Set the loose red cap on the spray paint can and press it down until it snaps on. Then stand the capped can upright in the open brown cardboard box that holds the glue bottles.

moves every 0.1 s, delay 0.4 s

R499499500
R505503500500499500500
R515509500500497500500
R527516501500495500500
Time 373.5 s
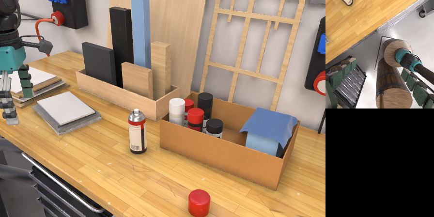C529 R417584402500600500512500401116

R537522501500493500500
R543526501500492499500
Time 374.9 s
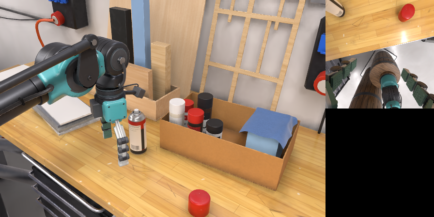C529 R473619405499600500547501412116

R547528502499492499500
R546529502499492499500
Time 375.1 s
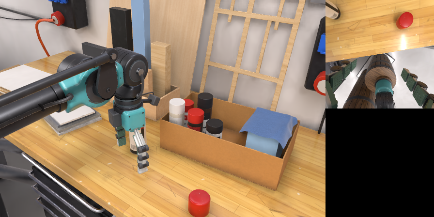C529 R484625405499600500553501415116

R546529502500493499500
R545528502500495499500
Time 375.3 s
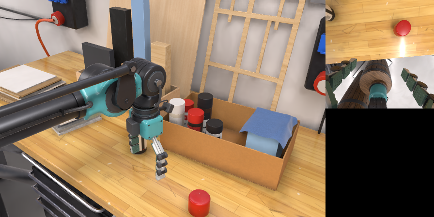C529 R494631406499600500559501419116

R543528501
R535524501
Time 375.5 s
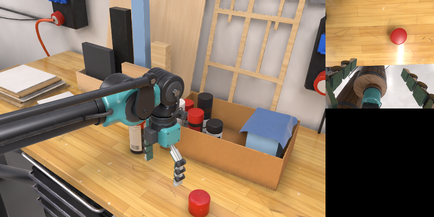C529 R504638407499600500564500423116

R525519500
R513511500
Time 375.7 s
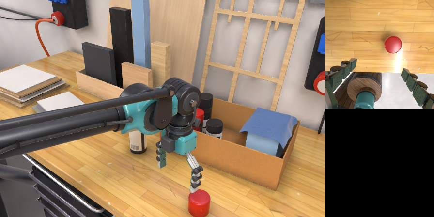C529 R516646407499600500567500426116

R504503500
R500499500
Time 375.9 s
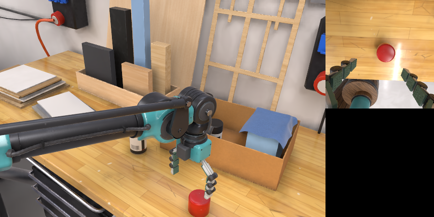C529 R522650408499600500567500426116

hold
hold
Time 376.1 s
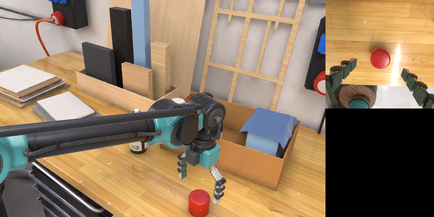C529 R526654408499600500567500426116

hold
hold
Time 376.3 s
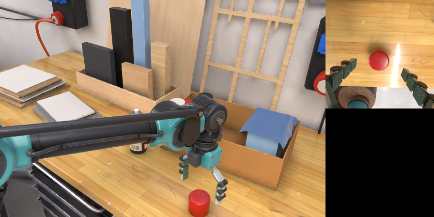C529 R526654408500600500567500426116

R498497499
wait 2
R499499500
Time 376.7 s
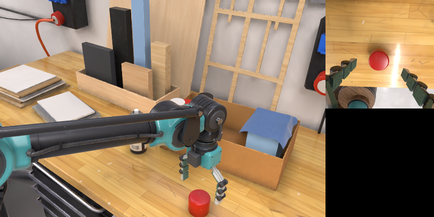C529 R526654408500600500567500426116

R499505501
R500512502500500500460
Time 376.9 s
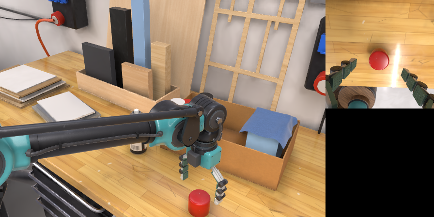C529 R526653408500600500567500426116

R500520502501500500460
R499525501501500500460
R499521500
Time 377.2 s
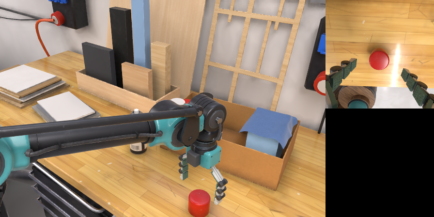C529 R526654408500600500567500426116

R499514500
R500507499500500500460
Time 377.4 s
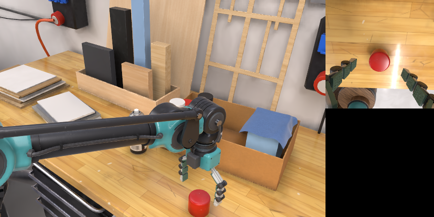C529 R526659409500600500567500426116

R500502499500500500462
hold
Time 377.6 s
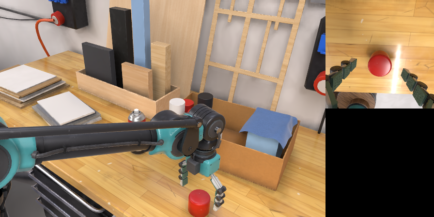C529 R526663409500600500567500426114

hold
R499498500500500500493
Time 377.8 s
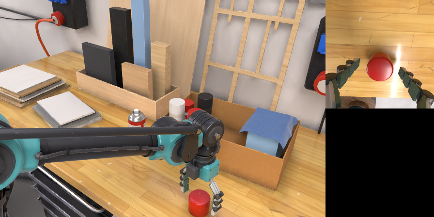C529 R526666409500600500567500426092

hold
hold
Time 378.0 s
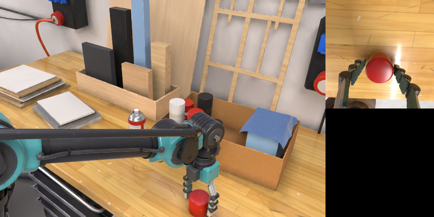C529 R526666409500600500567501426065

R499498499500500500504
hold
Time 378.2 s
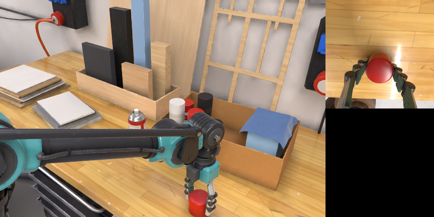C529 R526666409500600500567500426065

R499497500
R497489503
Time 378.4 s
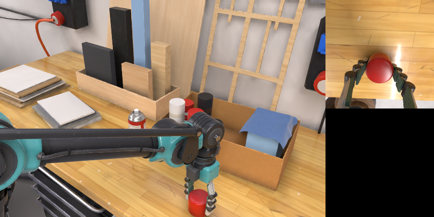C529 R526666409500600500567501426064

R494479508
R486470518
R479466529500499499500
R476464535500497499500
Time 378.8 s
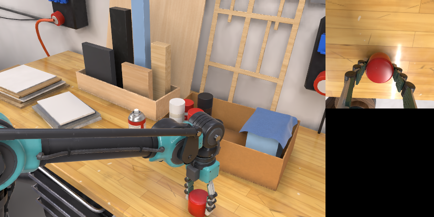C529 R525664409500600500567501426064

R475464536500496500500
R475464535501495501500
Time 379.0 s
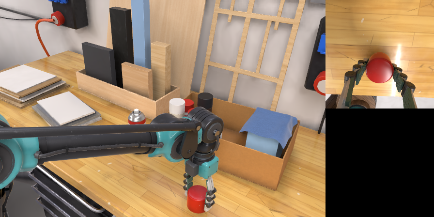C529 R524660411500600500567500426065

R475464535501495500500
R476464536501495500500
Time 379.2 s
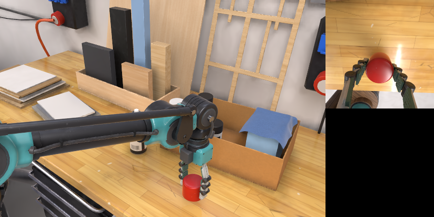C529 R519653418501600500568499426065

R475464536501495500500
R475464535500495500500
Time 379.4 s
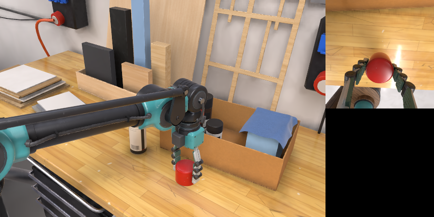C529 R514645426500600499570499429065

R475464536500495500500
R474468538501495501500
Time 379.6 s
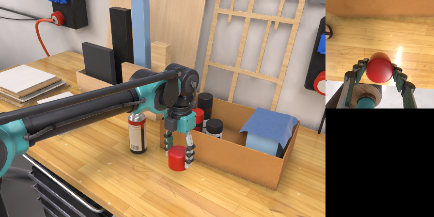C529 R508637434501600500573499431065

R473473539501495501500
R471484542501495500500
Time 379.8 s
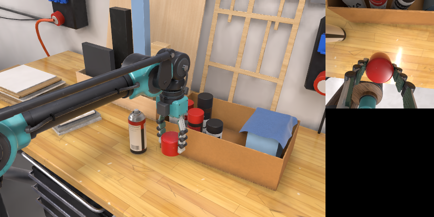C529 R503630442501600500575499434065

R469494545501495500500
R469501545500495500500
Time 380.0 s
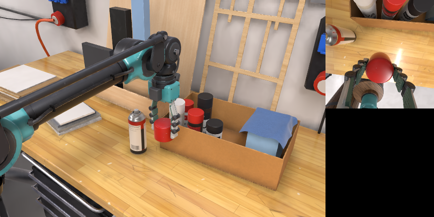C529 R496621452500600499578499438065

R471503542500495500500
R477503533
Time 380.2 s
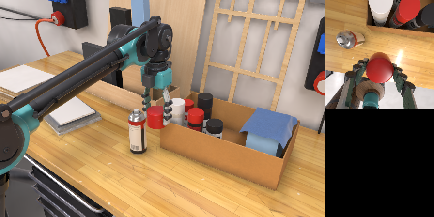C529 R491617458500600499580499440065

R484502522
R492500510
